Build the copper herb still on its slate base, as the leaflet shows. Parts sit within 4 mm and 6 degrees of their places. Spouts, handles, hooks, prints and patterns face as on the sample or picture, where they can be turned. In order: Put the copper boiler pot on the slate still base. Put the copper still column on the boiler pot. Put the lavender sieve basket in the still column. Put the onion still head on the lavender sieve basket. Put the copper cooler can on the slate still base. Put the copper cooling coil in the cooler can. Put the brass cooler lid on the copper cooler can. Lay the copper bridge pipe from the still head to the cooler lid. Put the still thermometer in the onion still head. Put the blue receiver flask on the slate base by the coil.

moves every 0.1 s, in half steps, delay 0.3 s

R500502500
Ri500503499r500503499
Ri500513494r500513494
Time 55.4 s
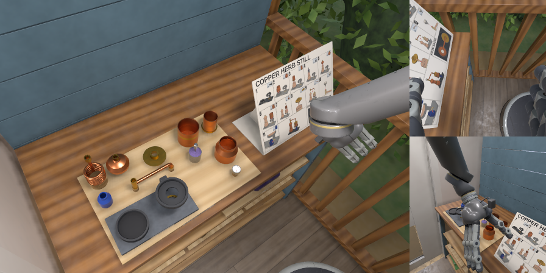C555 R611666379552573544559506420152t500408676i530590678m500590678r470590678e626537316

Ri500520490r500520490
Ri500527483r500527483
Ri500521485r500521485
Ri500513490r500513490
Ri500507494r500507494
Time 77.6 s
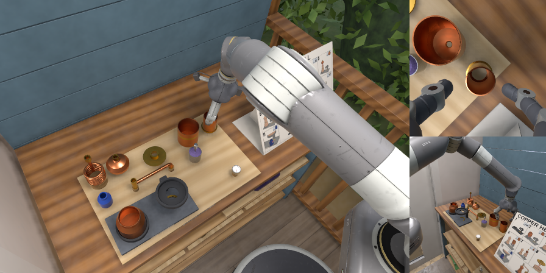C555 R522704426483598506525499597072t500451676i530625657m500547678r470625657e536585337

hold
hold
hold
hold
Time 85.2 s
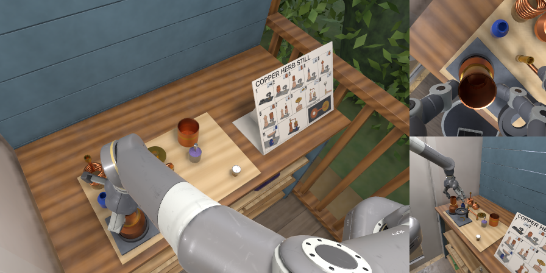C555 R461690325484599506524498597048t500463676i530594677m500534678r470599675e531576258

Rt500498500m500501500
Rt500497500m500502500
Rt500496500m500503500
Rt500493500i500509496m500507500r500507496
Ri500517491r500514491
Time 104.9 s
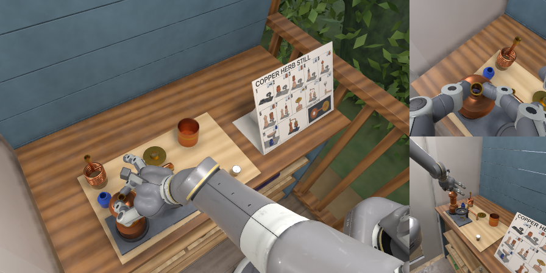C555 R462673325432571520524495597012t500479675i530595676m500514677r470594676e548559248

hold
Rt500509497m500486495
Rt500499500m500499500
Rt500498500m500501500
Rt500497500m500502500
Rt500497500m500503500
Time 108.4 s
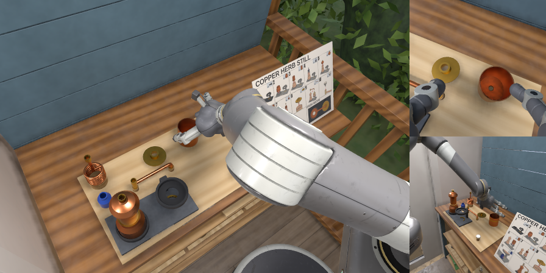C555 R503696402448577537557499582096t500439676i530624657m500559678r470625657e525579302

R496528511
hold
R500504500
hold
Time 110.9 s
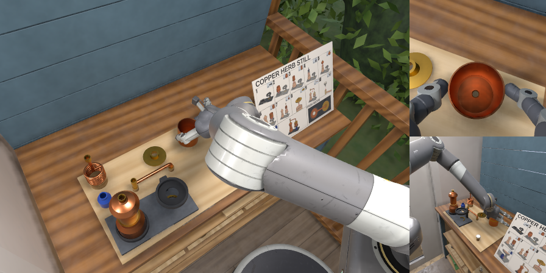C555 R502712411448577538559499581082t500443676i530624657m500549678r470625657e522595311

Rt500513499i500494505m500483497r500494505
Rt500520498i500493506m500472494r500493506
Rt500519498i500492506m500472494r500492506
R500500500t500522497i500492506m500468492r500492506
R501494497i500492506r500492506
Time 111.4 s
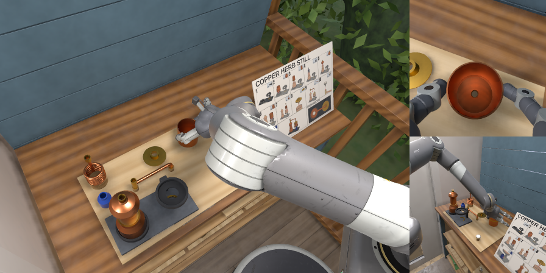C555 R502712411448577538559499581075t500445676i530621660m500544678r470621660e522595312

R501486493i500492505r500492505
R501472484500498500500i500492505r500492505
R500460473500494500500i500492505r500492505
R497444457500492500500i500492505r500492505
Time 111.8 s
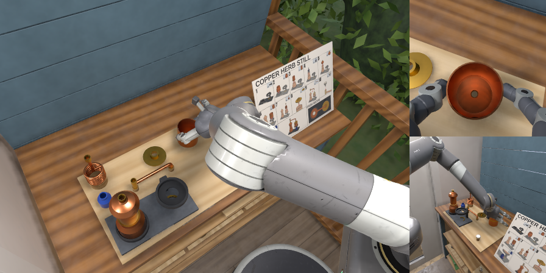C555 R502712411448577538559499581074t500447676i530612667m500543678r470611667e522594311

R498438443500490500500i500493504r500491504
R497434430500488500500
R495434422500486500500r500495502
R490440418499484498500
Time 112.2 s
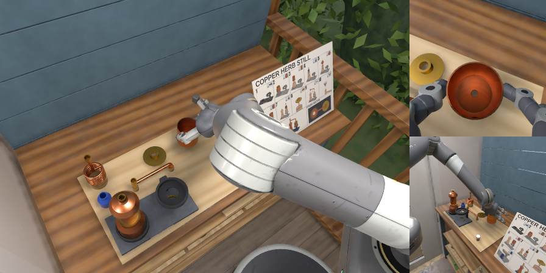C555 R501702403447577536555499584074t500447676i530602673m500543678r470601673e524582303

R489446411499484498500i500498501
R486454409500484500500
R484462405498482501500
R481472402498482501500
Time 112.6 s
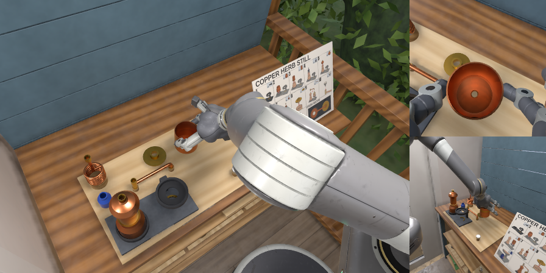C555 R500688386444577531546498589074t500447676i530599675m500543678r470595676e531567290

R479482403500482500500
R479496408500484500500
R481506416498484501500
R485514434498488501500
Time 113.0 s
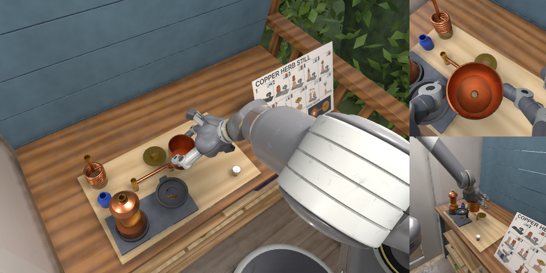C555 R496680365440577523534498594074t500447676i530597676m500543678r470595676e539557277

R488516450500490500500
R493516468
R496512482498496501500
hold
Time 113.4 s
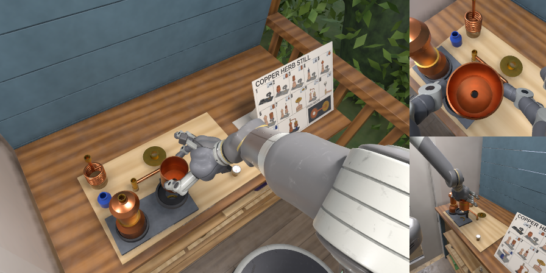C555 R492681348438577517525498597073t500447676i530597676m500544678r470595676e542556269

hold
hold
hold
R501508502499500498500
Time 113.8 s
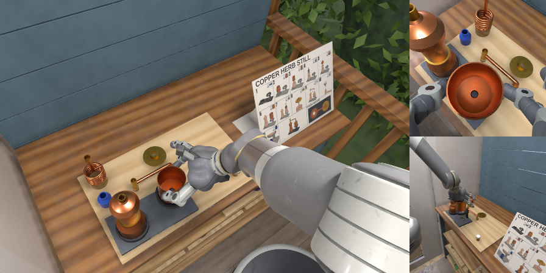C555 R491683344438577515522499598073t500447676i530597676m500544678r470595676e541557268

R500518504
R500522504
R501520502
R502516499
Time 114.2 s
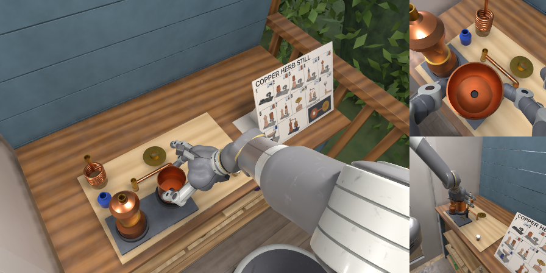C555 R491684345438577515522499598073t500447676i530597676m500544678r470595676e540558269

R502514499
R502510499
hold
hold
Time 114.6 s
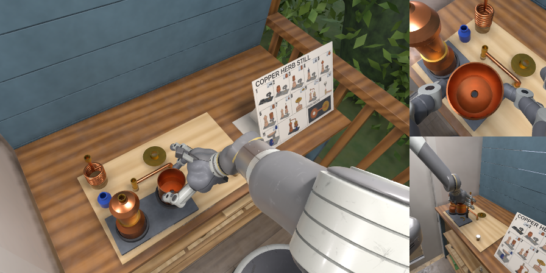C555 R491688345438577515522499598073t500447676i530597676m500544678r470595676e537562269

R500506500t500516498m500476495
Rt500505500m500492499
Rt500499500m500501500
Rt500498500m500502500
Rt500497500m500503500
R500502500t500496500m500503500
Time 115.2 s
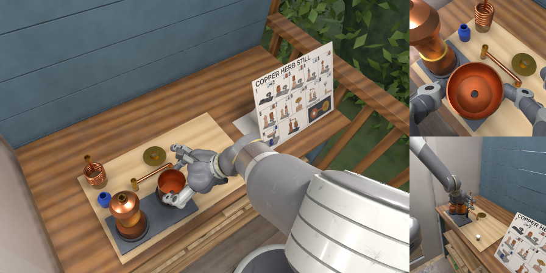C555 R491689345438577515522499598076t500446676i530597676m500545678r470595676e536562269

R502498499t500492500i500513492m500510500r500514493
R506486499t500495500i500517490r500520489
R506474499t500492500i500525483m500494500r500527482
R499462503500498500500t500501500m500488500
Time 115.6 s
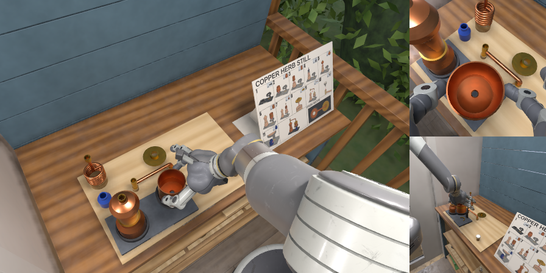C555 R491689345438577515522499598085t500442676i530600674m500550678r470598675e537562269

R483454511501496502500t500503500m500488500
R455458522499494503500t500509500m500488500
R432470529500490504500t500512500m500488500
R420480533501488506500t500512500m500488500
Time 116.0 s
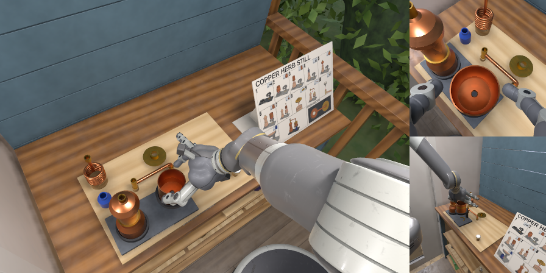C555 R491681346437577514521499598083t500438676i530622659m500544678r470624658e542555270

R420488533501488506500t500511500m500495500
R424492531501488506500t500512500m500495500
R427498529501488506500t500512500
R427504528501488506500t500512500e467538528
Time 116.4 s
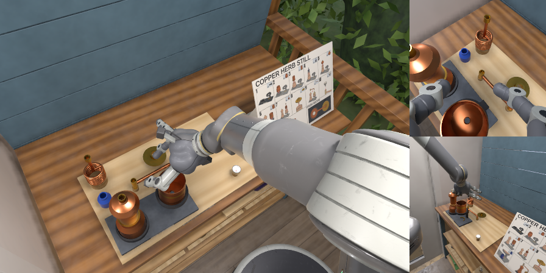C555 R474675352434574509513499599057t500450676i530623659m500531678r470625657e540557277

R426508526502488508500t500512500
R427510525502488508500t500504499i500501499m500493498r500499501
R431512523502488508500t500503500i500502498m500500501r500500499
R432516520502488508500t500504499i500501499m500495499r500499500
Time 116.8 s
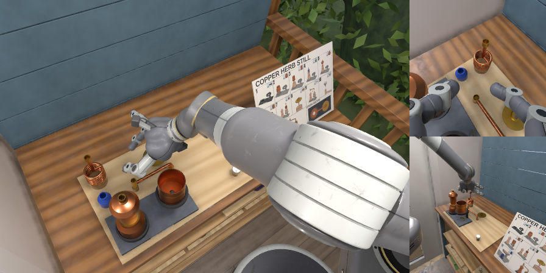C555 R458675358430571503503499600041t500464676i530623659m500528678r470625657e533565284

R432520520502486508500t500511498i500498501m500488497r500497503
R432524516500486509500t500502500i500503497m500503500r500503497
R436528514502488508500e477556534
R454532507501492506500t500497501i500505496m500509502e481548521
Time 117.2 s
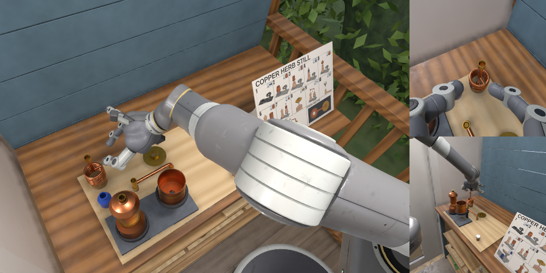C555 R442678363427568496493498600029t500470675i530621661m500522677r470620661e527574293

R474530502i500505496
R488518499
R497506499501500502500
hold
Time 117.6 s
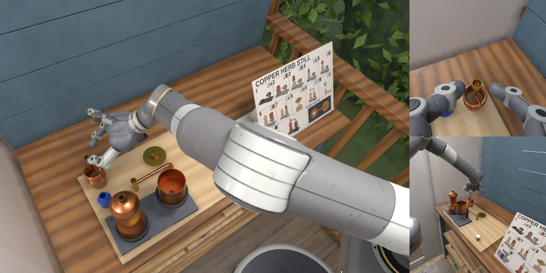C555 R432684365425565491486497599035t500470676i530623659m500528678r470624657e523584298

R502502499
R500504500
R496510500500502500500
R493520499500504500500
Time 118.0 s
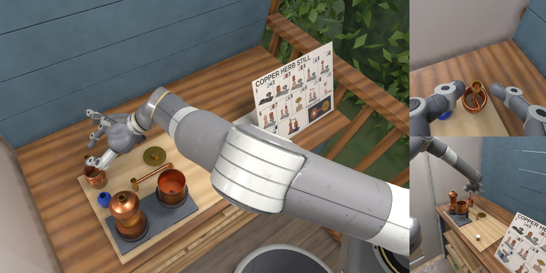C555 R431685365424565491486497599036t500470676i530623658m500528678r470624657e522585298

R490528498501504502500
R487530497501504502500
R488524499
R493518499500502500500
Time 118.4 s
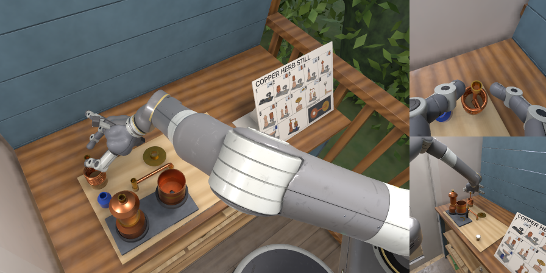C555 R430688364424564493488497599036t500470676i530623658m500528678r470624657e521588298

hold
R500504500
R500502500
hold
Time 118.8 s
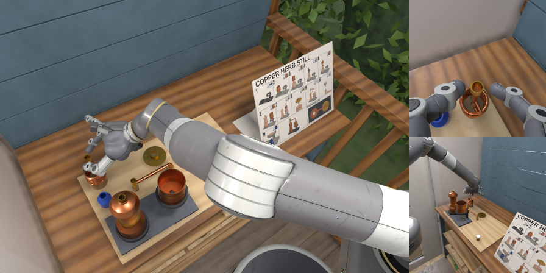C555 R428692364423564494490497599036t500469676i530623658m500528678r470624657e521590298

Rt500504500m500496500
Rt500505500
Rm500495500
Rt500505500m500495500
Rt500505500m500495500
Rt500505500m500495500
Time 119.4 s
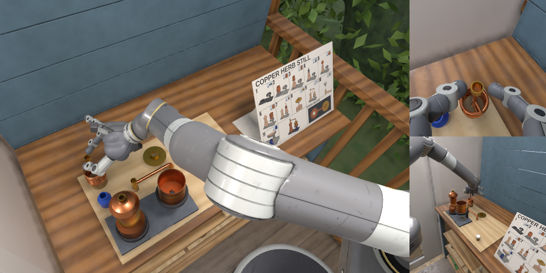C555 R428692364423564494490497599028t500473676i530623658m500525678r470624657e520591298

Rt500505500m500495500
Rt500505500m500495500
Rt500499500m500495500
Rt500503499i500501499m500494498r500499501
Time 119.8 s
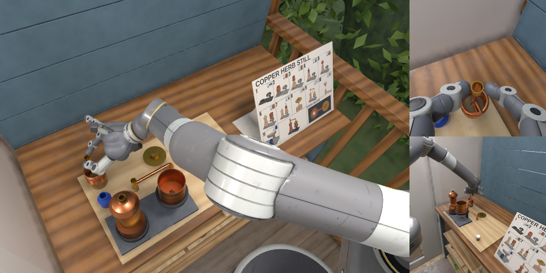C555 R428692364423564494490497599017t500478676i530623658m500519678r470624657e520591298

Rt500511496i500498502m500484493r500495505
Rt500518492i500494505m500475487r500493506
Rt500519492i500491507m500474487r500493506
R500498500t500519492i500491507m500473487r500492506
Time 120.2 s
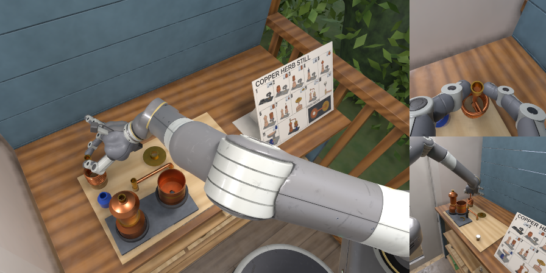C555 R428692364423564494490497599014t500479676i530622659m500516678r470623658e520590298

R500492500i500494504r500492506
R500484500i500498502r500492506
R502478499r500492505
R506468499i500501499r500493504
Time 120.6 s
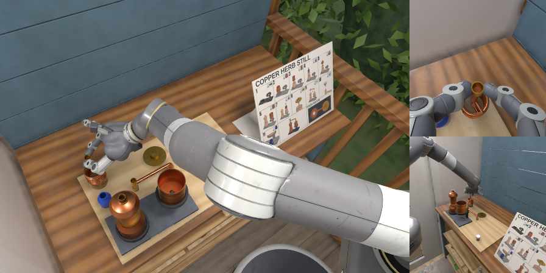C555 R428692364424564494490497599012t500481675i530609670m500516677r470614666e521590298

R510460497i500499501r500495503
R521450492i500496502r500494503e514460479
R534444488
R547436481
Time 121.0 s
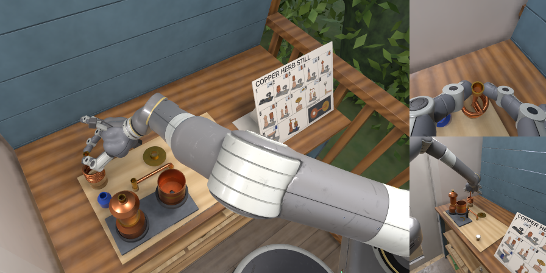C555 R429685364423564495490497599012t500481675i530608670m500516677r470605672e522585297

R557430480i500496502r500496502
R568430480500500500500i500495502r500496502
R573430477
R578430477i500496502r500497501e556422474
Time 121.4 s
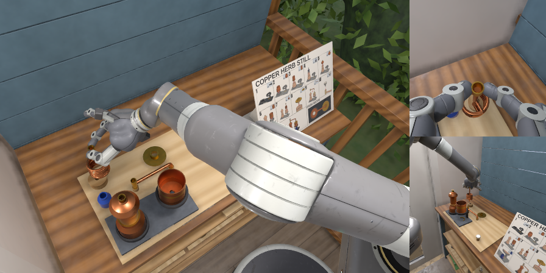C555 R439671360423564495490496599012t500481675i530603672m500516677r470599674e529571291

R581432478i500495502
R582438477
R585444478
R589452478
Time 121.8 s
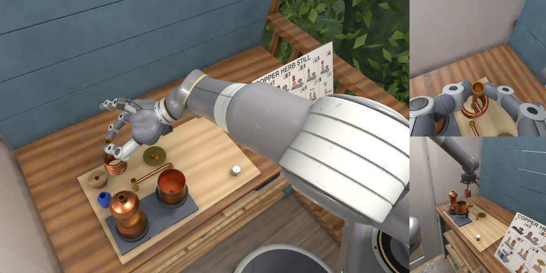C555 R455655355423564496491496599012t500481675i530597675m500516678r470595676e541554285

R593462476
R590478473
R581492475e569460499
R566506480499500498500
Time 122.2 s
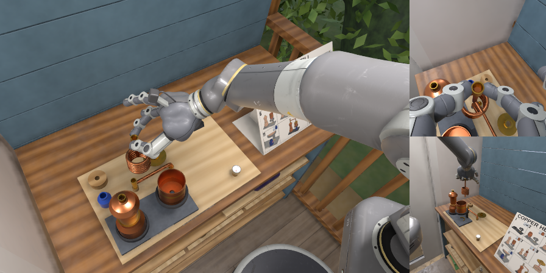C555 R475645350423564496491496600012t500481675i530594676m500516678r470595676e559538284

R548514485
R530514489
R518512496
hold
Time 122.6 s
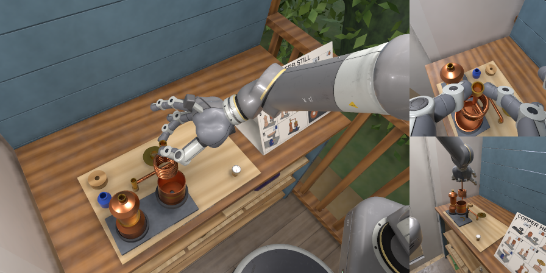C555 R489644346423564496491496600012t500481675i530594676m500516678r470595676e571532284

hold
hold
R502504499500502500500
R501508497500506500500
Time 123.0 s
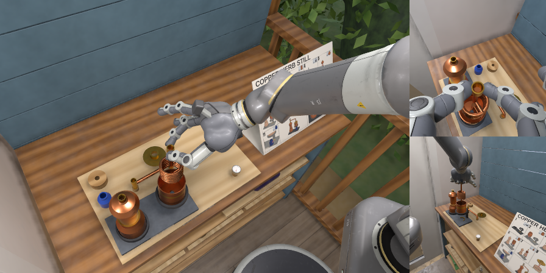C555 R492646345423564495491496600012t500481675i530594676m500516678r470595676e571532284

R498514496502510499500
R498520496502512499500
R501530497501510497500
R501538497501510497500
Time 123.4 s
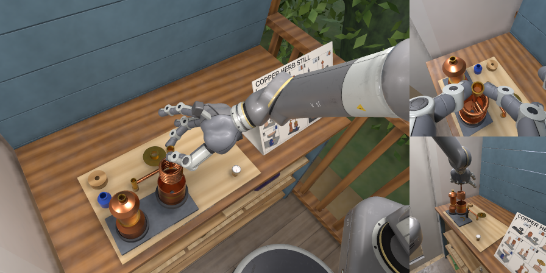C555 R491647345423564499495496600012t500481675i530594676m500516678r470595676e571532283

R499546498502508499500
R499550498
R500552500500502500500
R503550501
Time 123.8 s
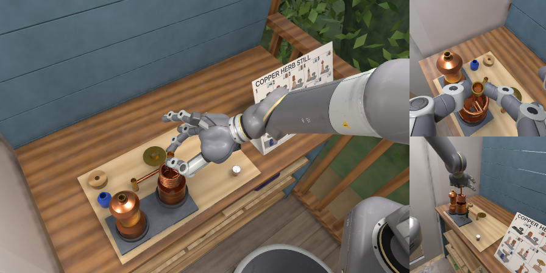C555 R491655344424565505502495600012t500481675i530594676m500516678r470595676e564536280

R502546499
R502542499
R500536500
R500530500
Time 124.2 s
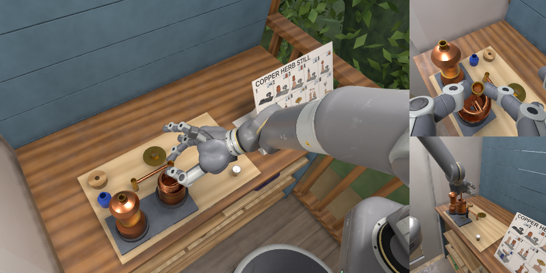C555 R491666344424565505503495600012t500481675i530594676m500516678r470595676e552544280

R503524501
R502520499
R500514500
R500508500
